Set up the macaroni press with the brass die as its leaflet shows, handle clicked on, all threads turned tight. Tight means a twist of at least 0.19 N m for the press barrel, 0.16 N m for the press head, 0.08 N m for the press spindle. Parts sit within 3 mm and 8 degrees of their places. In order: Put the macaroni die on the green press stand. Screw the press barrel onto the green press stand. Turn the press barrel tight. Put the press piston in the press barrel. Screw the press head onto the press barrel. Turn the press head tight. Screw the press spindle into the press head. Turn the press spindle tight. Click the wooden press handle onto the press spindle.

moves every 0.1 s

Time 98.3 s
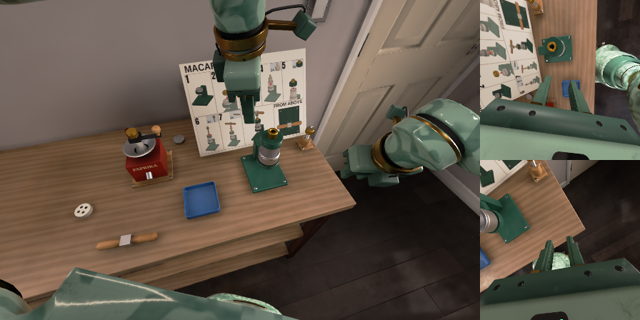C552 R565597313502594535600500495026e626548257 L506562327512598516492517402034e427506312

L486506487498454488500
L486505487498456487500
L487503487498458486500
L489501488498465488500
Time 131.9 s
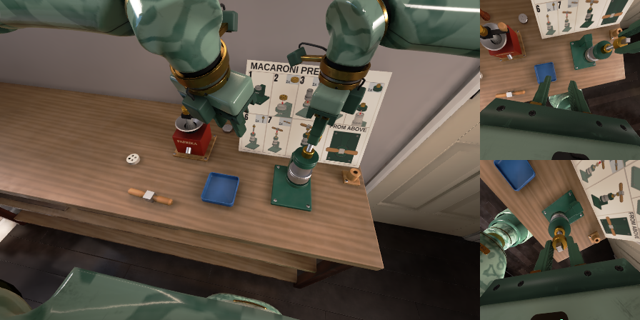C552 R539576322500600498559501580027e600518282 L497564318521594528581500441034e413513311

R499501503502553501500
R499501503503552500500
R499501503502552500500
R500501503502553500500
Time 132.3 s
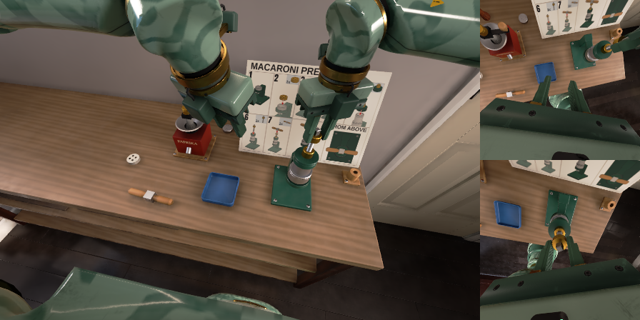C552 R539576322500600499597500525027e600522283 L497564318521594528581500441034e413513311

R500501503502553500500
R501501504502553500500
R501501503502553500500
R501501503502553500500
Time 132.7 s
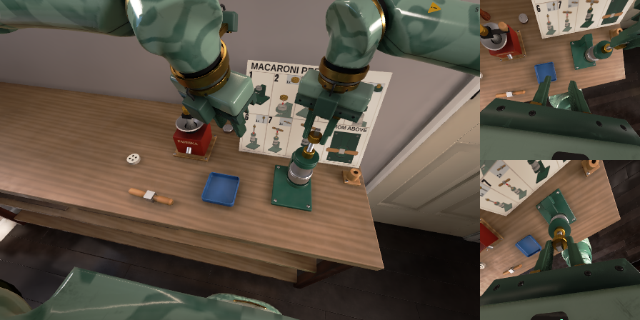C552 R539576322500600499581499441027e601526284 L497564318521594528581500441034e414513311

R501501503502553500500
R502501503502553500500
R502501502502553500500
R502501502502553500500e501516501
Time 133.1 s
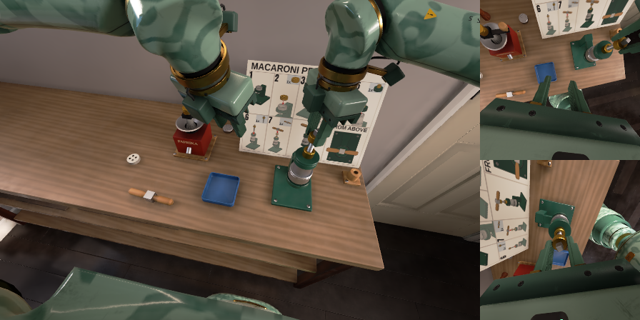C552 R539576322500600499515499401027e600530285 L497564318521594528581500441034e414513311

R502501502502553500500
R502501501502553500500
R502501501502551500500
R502501501501533500500
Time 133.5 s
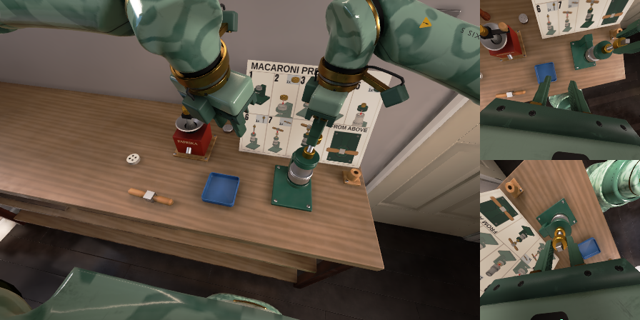C552 R539576322500600499442499419027e600536285 L497564318521594528581500441034e414513311

R502501500501513500500
R501501500
hold
R501500499500500500500
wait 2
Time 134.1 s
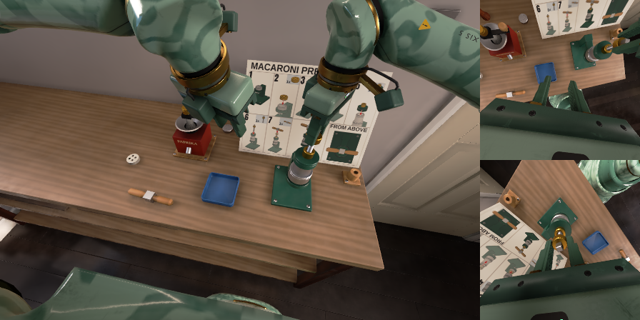C552 R539576322500600499433499426027e600537285 L497564318521594528581500441034e414513311

hold
R500500499500500500511
hold
hold
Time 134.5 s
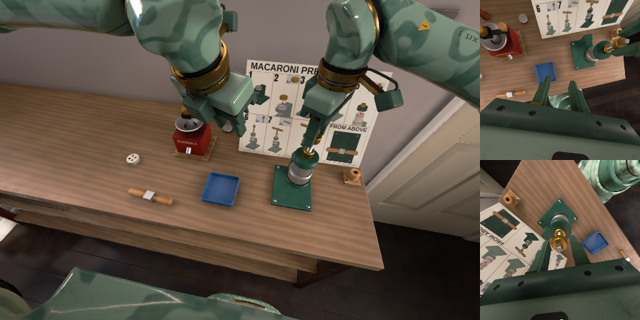C552 R539576322500600499433499425038e599537285 L497564318521594528581500441034e413513311

R501500500501485500500
R501501500500464500500
R500500499500452499500
R500499499500449499500
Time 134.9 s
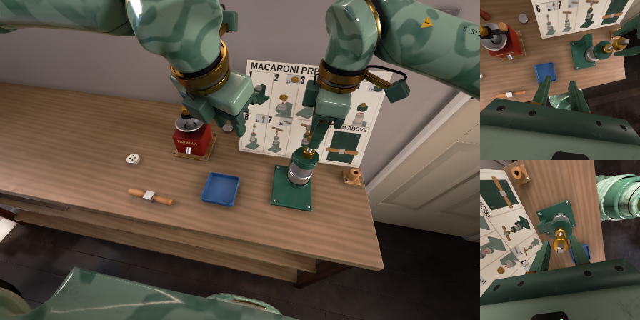C552 R539577322500600500472500404038e600534285 L497564318521594528581500441034e413513311

R500499499499448500500
R500499500499448500500
R500499500500448500500
R500500500500448499500
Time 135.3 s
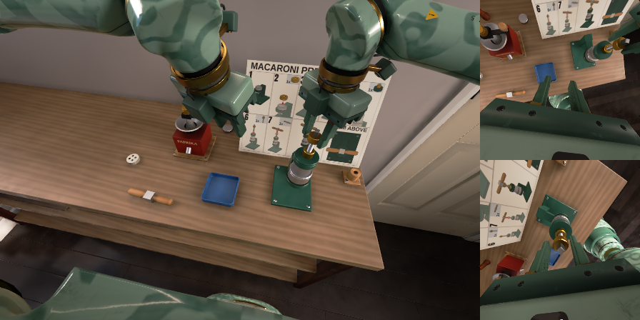C552 R539577322500600500557500418038e601528284 L497564318521594528581500441034e413513311

R500499500499448499500
R500499500499448500500
R500499499500448500500
R500499499500448500500
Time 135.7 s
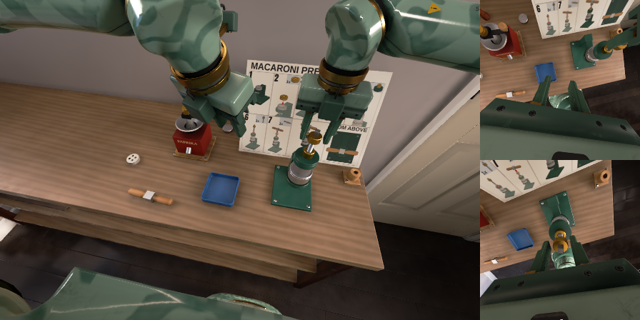C552 R539577322500600500596500473038e601524283 L497564318521594528581500441034e413513311

R500499500499448499500
R500499500499449499500
R500499499500449500500
R500499499500448500500
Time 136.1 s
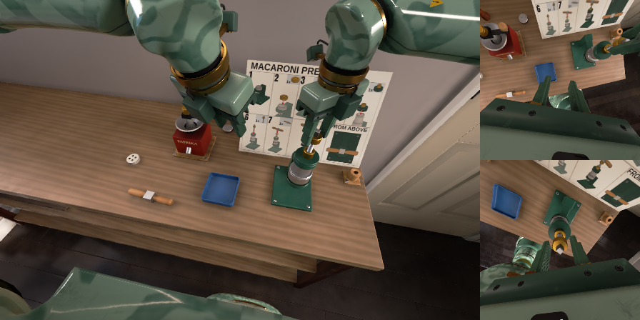C552 R539577322500600500588500548038e600520282 L497564318521594528581500441034e414513311

R501500500500448499500
R500499500499448499500
R499499500499448500500
R500499500499448500500
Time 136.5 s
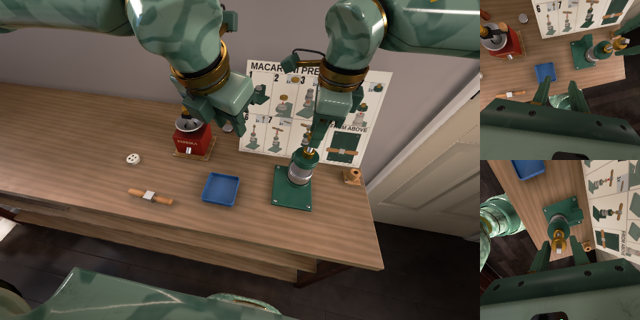C552 R539577322500600500528500596038e600516282 L497564318521594528581500441034e413513311

R500500499500448499500
R500499499500448499500
R500499499499448499500e499498500
R500499500499449499500
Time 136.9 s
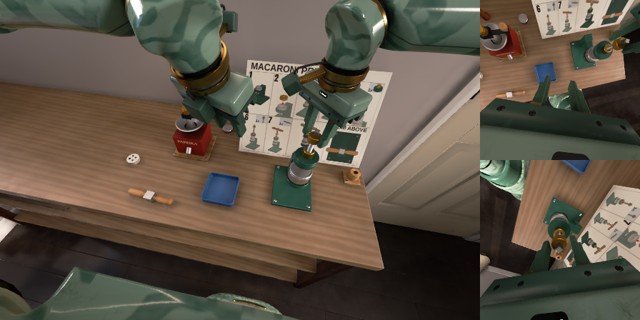C552 R539577322500600500443500582038e599515282 L497564318521594528581500441034e413513311

R500500500500464500500
R500500500500485500500
hold
R500499499500500500500
hold
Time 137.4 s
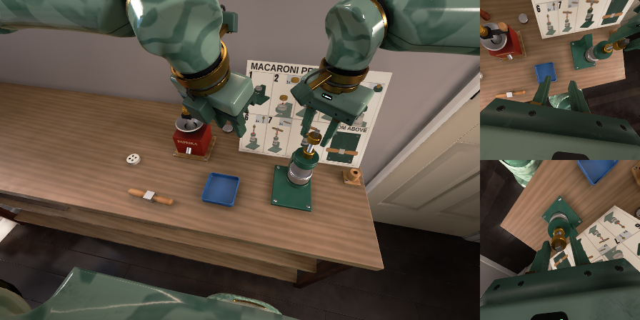C552 R539577323500600500426500567038e599514281 L497564318521594528581500441034e413513311

hold
hold
R500500500500500500475
hold
